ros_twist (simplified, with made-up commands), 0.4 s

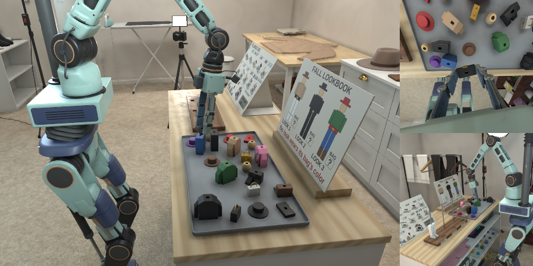R 429 -112 147, -16 -5 -99, 26 -97 1, 52. Base. Camera 319 -1039 586, 9 89 -45, 99 -11 -2

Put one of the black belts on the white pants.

twist: {linear: {x: 0.034, y: 0.242, z: 0.131}, angular: {x: 0.00, y: -0.01, z: 1.20}}
gripper: {position: 0.044}
cmd_vel: {linear: {x: 0.000, y: 0.000}, angular: {z: 0.000}}
